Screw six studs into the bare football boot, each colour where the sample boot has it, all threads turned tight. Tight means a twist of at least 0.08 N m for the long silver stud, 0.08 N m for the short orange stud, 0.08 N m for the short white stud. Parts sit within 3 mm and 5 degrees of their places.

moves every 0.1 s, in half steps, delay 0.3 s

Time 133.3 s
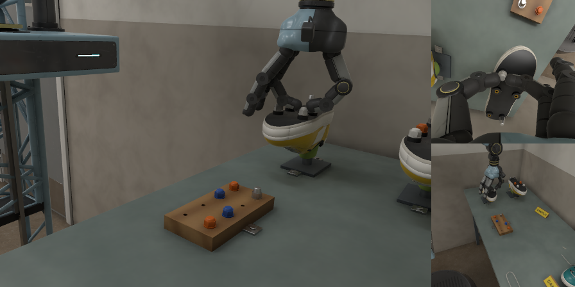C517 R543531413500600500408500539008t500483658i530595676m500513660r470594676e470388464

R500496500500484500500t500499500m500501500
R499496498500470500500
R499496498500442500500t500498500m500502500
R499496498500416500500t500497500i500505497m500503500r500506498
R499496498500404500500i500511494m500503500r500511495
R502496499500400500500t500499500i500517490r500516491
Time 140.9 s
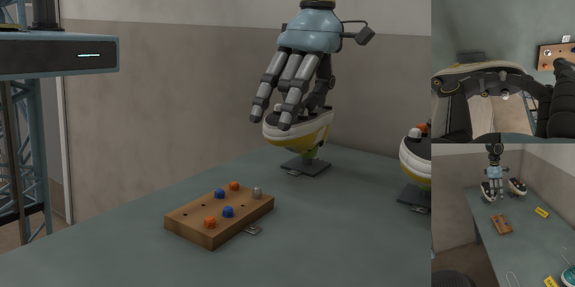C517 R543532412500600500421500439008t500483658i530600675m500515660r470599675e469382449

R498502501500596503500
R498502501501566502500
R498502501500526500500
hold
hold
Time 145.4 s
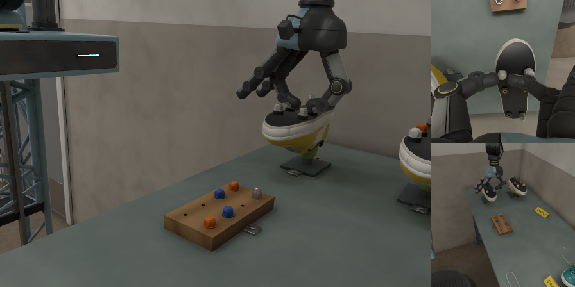C517 R543531413500600500418500558015t500480658i530625657m500518660r470623659e463384384

hold
hold
hold
Rt500503500m500497500r500502498
R500498500500504500500t500505500m500495500
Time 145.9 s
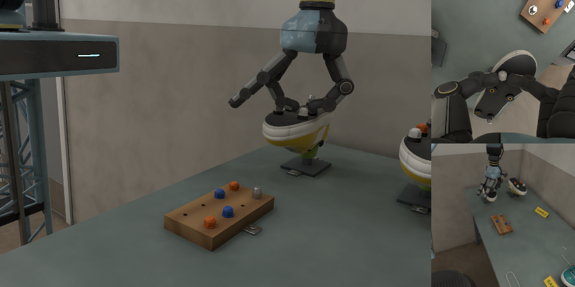C517 R543532413500600500401500517015t500480658i530625657m500518660r470623659e463387379

R500498500500514500500m500495500
R500500500500530500500t500501500m500495500
R498500501500558500500m500497498
R498502501500586500500t500502498i500498502m500495497r500501499
R501502502500598500500t500504498i500496503r500499500
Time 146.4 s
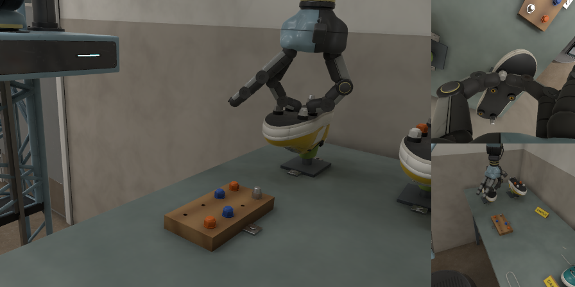C517 R543532413500600500403500525008t500483658i530625657m500514660r470622660e463387380

R500500500500600500500i500496504m500495498r500498501
R500500500500600500500t500505498i500496503m500494497r500499501
R500500500501600502500i500494505m500493497r500501500e505484555
R500500500501600502500t500505497i500494505m500492496r500501499
R500500500500600500500t500506497i500494505
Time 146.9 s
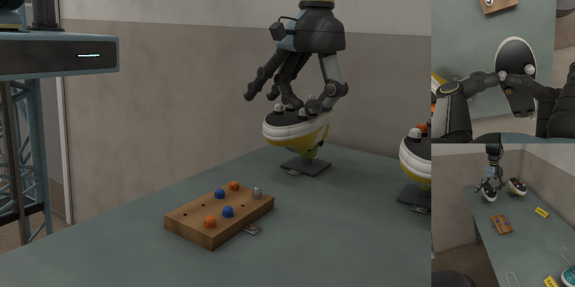C517 R543532413500600500452500588008t500482658i530621660m500514660r470616664e463382391

R500500500500600500500i500497502m500491496r500496503
R500500500500600500500t500507497i500499500m500490495r500495504
R500500500500600500500
R500500500500600500500t500508496i500503498m500488494r500496502
R500500500501600502500i500504497m500487493r500499501
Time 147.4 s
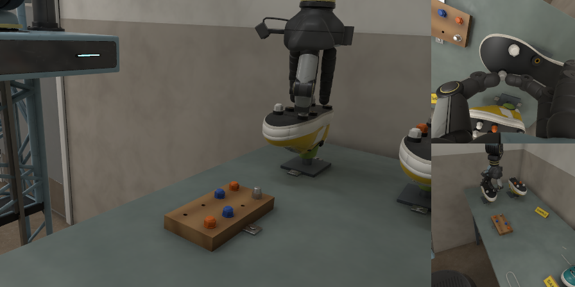C517 R544532413500600500551500586008t500483658i530611668m500514660r470614666e464378406

R500502500501600502500t500509495i500503498m500486493r500498501
R500502500498600501500m500486492r500496503
R500502500498600501500t500510494i500498501m500485492r500499501
R500500500500600500500
R500500500500600500500t500511494i500498501m500484491r500504497
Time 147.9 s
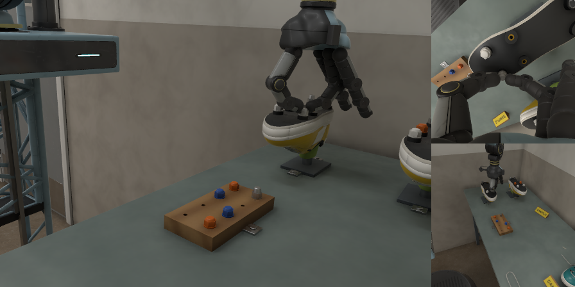C517 R544532413500600501598500519007t500483658i530613667m500514660r470610669e465377415

R498502501500600500500t500511493i500495503m500483490r500501499
R498502501500600500500i500493504
R498500501500600500500i500493504r500501499
R498500501501600502500i500494503
R498502501501600502500i500494503
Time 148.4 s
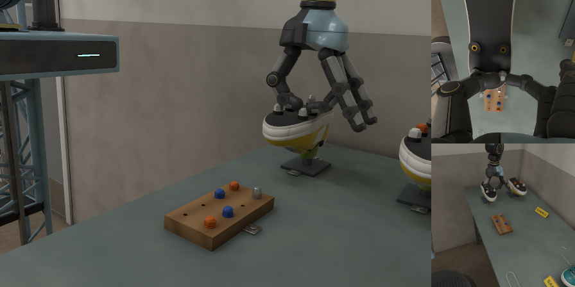C517 R544532412500600500573500432007t500483658i530608670m500514660r470606672e466377427

R498500501498600501500
R498500501498600501500i500495502
R498502501500600500500
R498502501500600500500i500496502
R498502501500600500500
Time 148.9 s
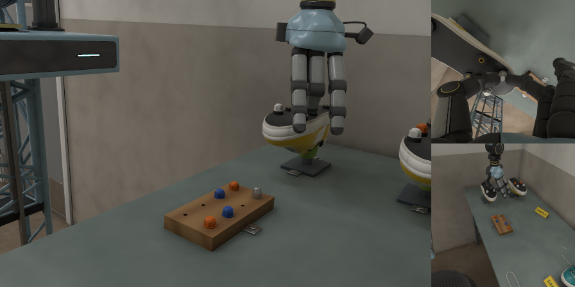C517 R543532412500600500489500401007t500483658i530599674m500514660r470603674e468379438

R498502501501600502500
R498502501501598502500e508520555
R498500501498586501500
R498500501498572501500
R498502501500556500500
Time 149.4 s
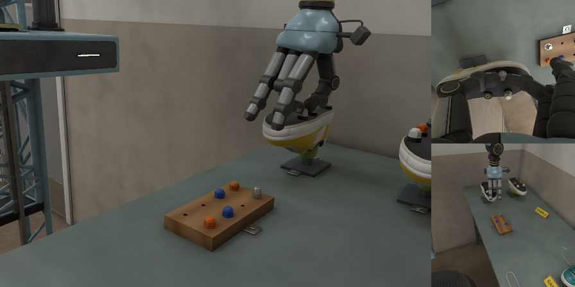C517 R543532412500600501413501450007t500483658i530595677m500513660r470603674e469382450

R500502500500540500500
R500502500500520500500
R500500500500498500500
hold
hold
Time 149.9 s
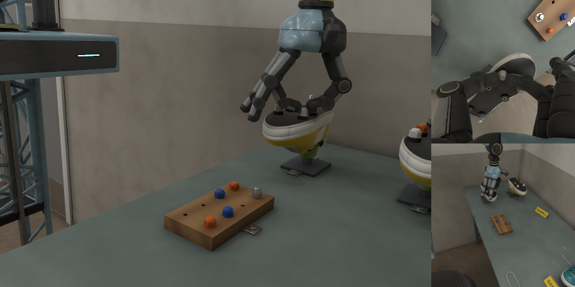C517 R543532413500600500400500502009t500482659i530594677m500514661r470603674e470386460

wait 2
Rt500510494m500485492
Rt500504498m500493497r500502499
R500498500t500499500m500499500r500501500
R500496500m500501500
R500494500t500499500
R500492500t500498500m500502500r500499501
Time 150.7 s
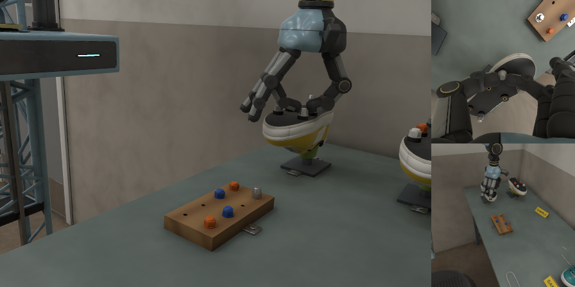C517 R543531413500600500400500499008t500482659i530594677m500514661r470603674e470386460

R498486497t500497500i500510495m500504500r500507496
R493482491498502501500t500494499i500517491m500507499r500513491
R479482473498506501500i500523486m500507499r500510493
R465488456500508500500i500519487r500510493
R450496437500510500500m500502500r500510492
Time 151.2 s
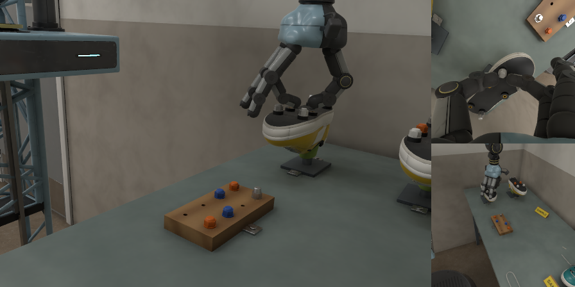C517 R543529412500600500400500499014t500480659i530599674m500517661r470606672e469385460

R443504428500510500500i500507494r500510492
R442516426500510500500i500504496r500507494
R442526426501510502500i500503497
R444536430500512500500i500503497
R447540433500512500500i500505496
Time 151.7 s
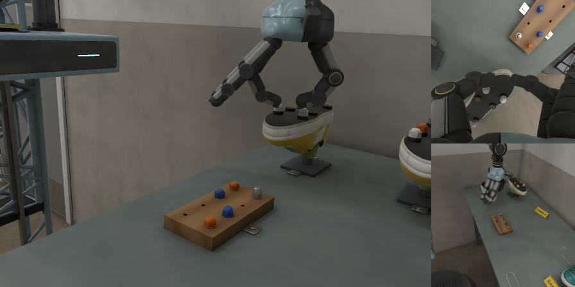C517 R531528398501600500400501507024t500476657i530622660m500522660r470622659e466380454

R447542433498510501500
R447544433498510501500i500503497
R447544433500510500500
R447542433500510500500
R447544433500512500500
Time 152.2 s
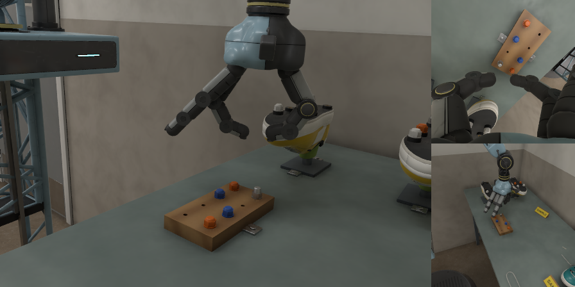C517 R517538380500600500401500517024t500475658i530625657m500522660r470624657e470381442

R450548440498510501500
R464546455498508501500
R480540475500506500500
R491528489500504500500
R498516497
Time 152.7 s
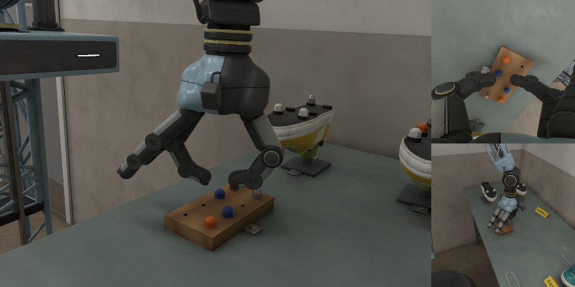C517 R502552362500600500404500527024t500475658i530625657m500522660r470624657e478387423

R500506500
R500502500
hold
hold
R498514501t500503500m500497500
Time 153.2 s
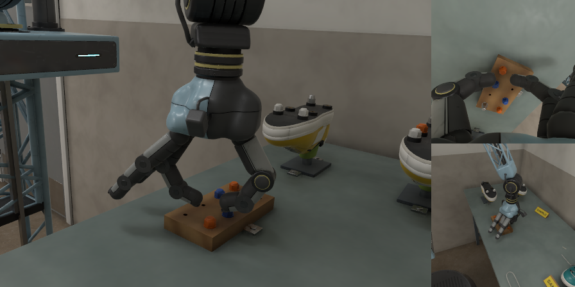C517 R501556361500600500404500529024t500475658i530625657m500522660r470624657e480389420

R498528501t500502499i500498501m500496498
R500532500t500501500i500500501m500499500
R500522500t500501500m500498500
R498512501t500504499i500497503m500494498r500497502
Rt500499500i500501500m500500501r500500499
Rt500502499i500499501m500497499r500499500
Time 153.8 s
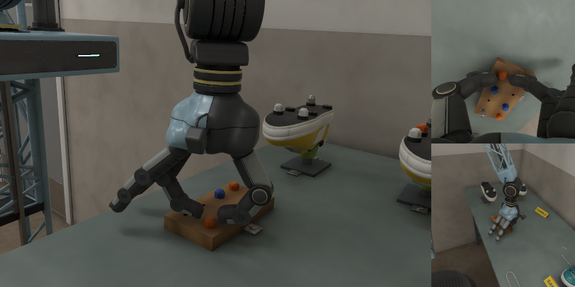C517 R501561361500600500404500529020t500477657i530624657m500520659r470624657e482392417

Rt500500501i500502498m500503502r500503498
Rm500499501
Rt500504501m500496501
Rt500505500
Rt500505500m500495500
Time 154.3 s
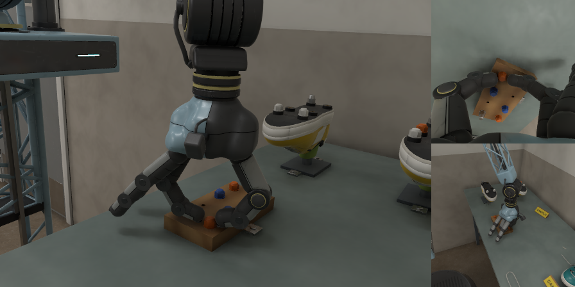C517 R501562361500600500404500529016t500478657i530624658m500518660r470624657e483393416

Rt500501500m500498500
Rt500500499i500498502m500497498r500499501
Rt500501498i500494505m500495496r500495504
Ri500493506m500495497r500492507
Rt500503499i500492506r500493506
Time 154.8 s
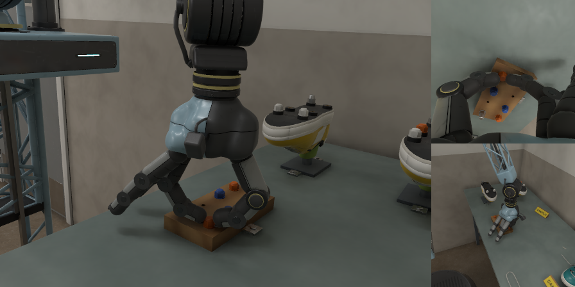C517 R501562361500600500404500529009t500482658i530625657m500514661r470625657e483393416

Ri500492506m500496499r500492506
R500498500i500492506r500493505
R500492500i500492505r500495504
R502482503500498500500i500492505r500494504
R510466513500484500500t500503499i500492505m500495498
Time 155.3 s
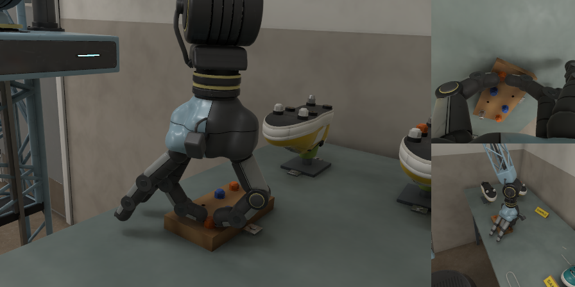C517 R501562361500600500404500529008t500482658i530614665m500513659r470615665e483393416

R521456527500462500500i500493504r500498501
R534450542500428500500i500494503r500498501
R542450553500400500500r500497502
R547450560500386500500
R548452561500382500500
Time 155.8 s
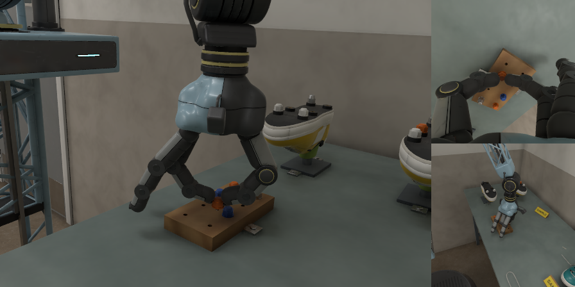C517 R504554365500600500400500509007t500482658i530603672m500513660r470608670e479388420

R548452561500382500500
R548452561500384500500
R548452561500384500500
R548454561500384500500e472480500
R550454560502384499500e473482496
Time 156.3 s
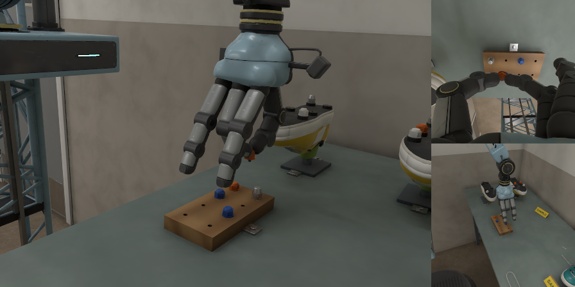C517 R517541381500600499444499417007t500482658i530600673m500513660r470605672e467378425

R548454561503384500500
R549456561501384502500
R548462564500384500500
R553472567500384500500
R555480569502386499500
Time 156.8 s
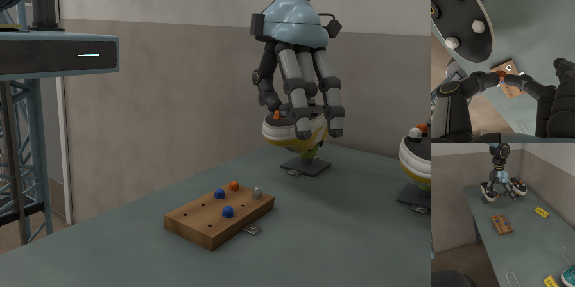C517 R530529397500600500548500412007t500482658i530600673m500513660r470605672e459373424

R555490569503388500500
R552496566501390502500
R544500555500404500500
R534502542502424499500
R517508525502456499500
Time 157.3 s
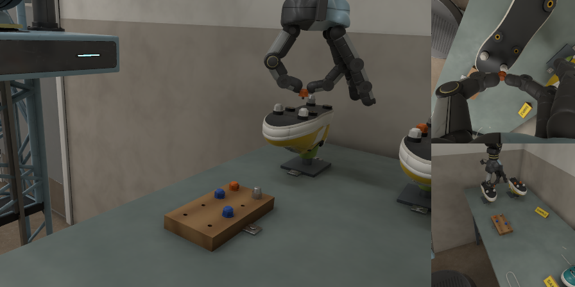C517 R544523415500600500600500501007t500482658i530600673m500513660r470605672e460373421

R506514508502484499500
R498512501
R499506498
hold
hold
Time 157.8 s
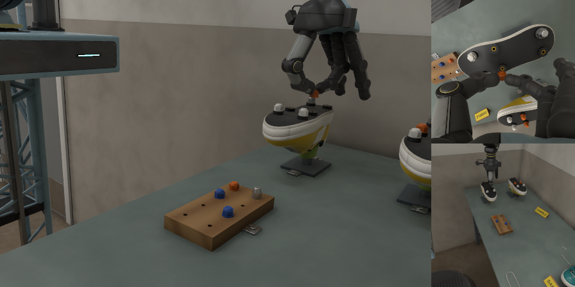C517 R551525423500600500589500546007t500482658i530600673m500513660r470605672e465377418

hold
R498512504
R498524507
R500524503
R500514497
R501508494
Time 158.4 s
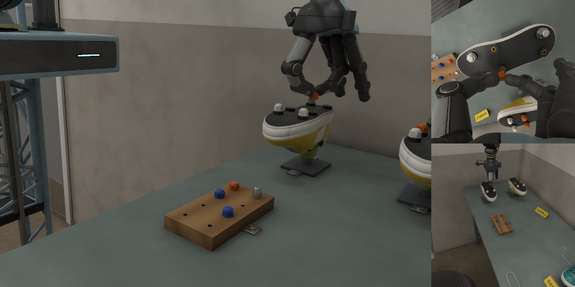C517 R550526423500600500589500546007t500482658i530600673m500513660r470605672e466378418

R502508496
R502508499
R499506498
R499504498
hold
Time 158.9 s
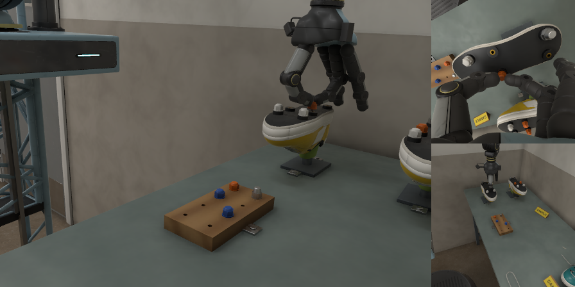C517 R551531423500600500589500546007t500482658i530600673m500513660r470605672e469380418

hold
R499502498500534500500t500504498i500498501m500494498
R500502497500568500500t500505497i500497502m500494497r500499501
R500502497500588500500i500496502r500498501
R499502498500598500500r500499500
R499502498500602500500i500497501r500501499
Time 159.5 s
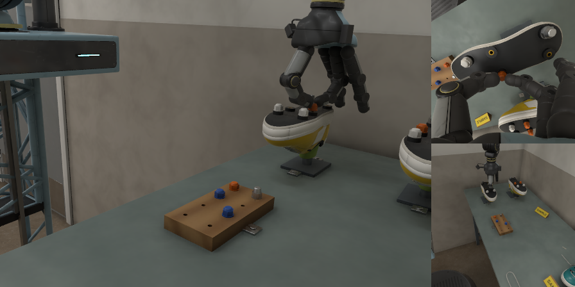C517 R551531423500600500593500538007t500482658i530600673m500513660r470605672e469380419

R499502498501604502500r500498501
R498502497501604502500r500496502
R498502497498602501500
R496502498498602501500
R496502498500602500500r500497501
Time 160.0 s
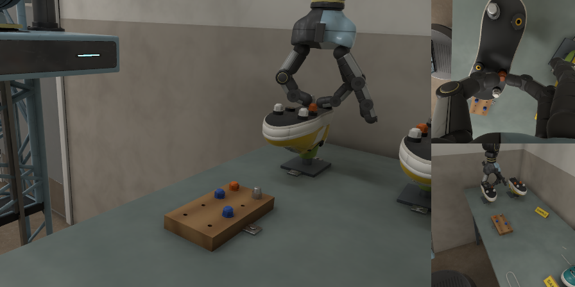C517 R551531422500600501583500444007t500482658i530595676m500513660r470603673e470380431

R496502498500602500500e501508553
R496502498500602500500r500497501
R497502500500602500500r500497501
R496502501500602500500
R496502501501602502500
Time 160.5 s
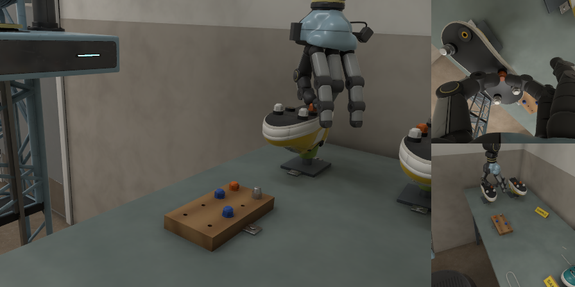C517 R551531422500600500512500401007t500482658i530595676m500513660r470598675e470381441

R496502501501602502500
R496502501498600501500
R497500502498598501500
R497500502500596500500
R497502502500596500500
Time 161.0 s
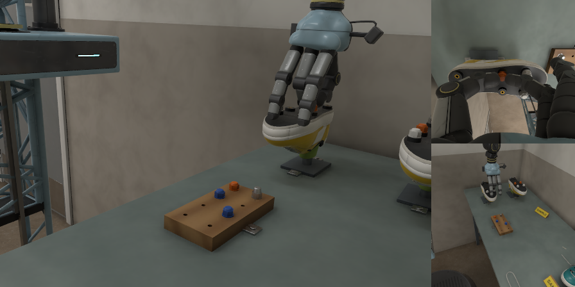C517 R550531422500600501427501432007t500482658i530595676m500513660r470595676e470384454

R498502501500598500500
R498500501500594500500
R498500501500560500500
R500500500500522500500e504512518
hold
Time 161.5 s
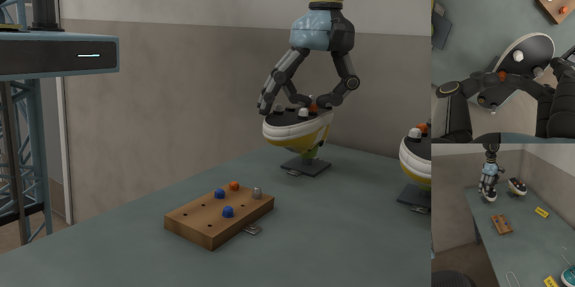C517 R550531422500600500401500516007t500482658i530595676m500513660r470595676e471389467

hold
R500500500500498500500t500504498m500495498
R500498500500496500500t500501499m500498499e501508514
R500496500500486500500t500499500m500501500e501510520
R500494500500470500500
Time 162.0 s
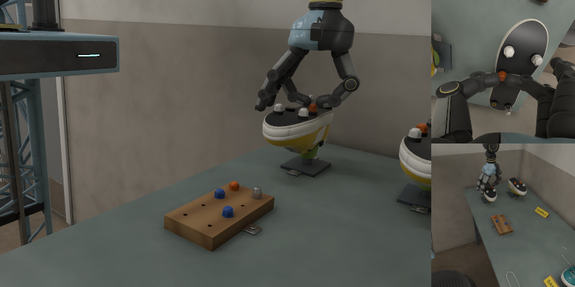C517 R550531422500600500409500542007t500482658i530595676m500513660r470595676e471392472

R499494498500442500500t500499500m500501500
R499496498500418500500t500498500m500502500
R499498498500406500500t500497500i500502499m500504500r500502499
R500500500500402500500t500498500i500514493r500515492
R502498499500402500500i500517491r500517491
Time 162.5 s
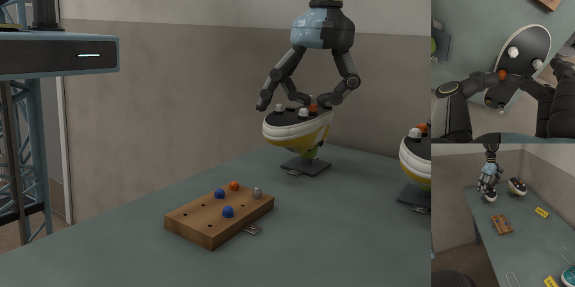C517 R550530422500600500402500519009t500481658i530595676m500514660r470595676e471391471

R502498499500402500500i500520488r500516490
R502498499500404500500t500501500i500517488r500515489e498484458
R500500500500404500500i500512491r500513490
R500500500500402500500i500507494
R500500497500402500500r500505496
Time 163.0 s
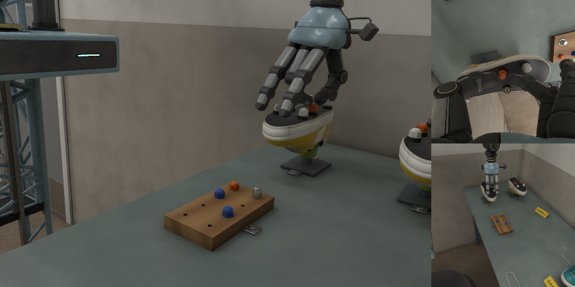C517 R550530422500600500431500428015t500479658i530614665m500518660r470612666e470385456

R502498499502402499500i500502498
R501498502502400499500
R500500500500398500500
R500500500500398500500
R500500500500400500500
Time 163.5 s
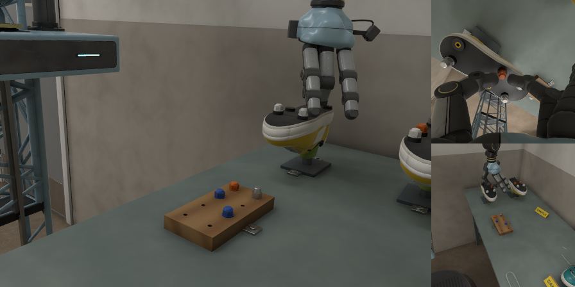C517 R551530422500600500505500400014t500480658i530624658m500518660r470624658e470382446

R500500500500400500500
R500502500500400500500e500498462
R500504500500400500500
R498504501500398500500
R498504501500398500500
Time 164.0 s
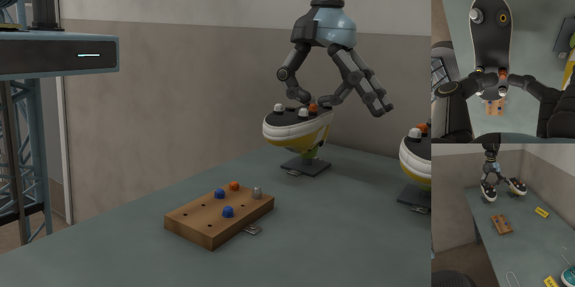C517 R551530422500600499584500446014t500480658i530624657m500518660r470624657e469380434

R498504501500404500500
R500502500501438502500
R499500498501476502500
R500500500
hold
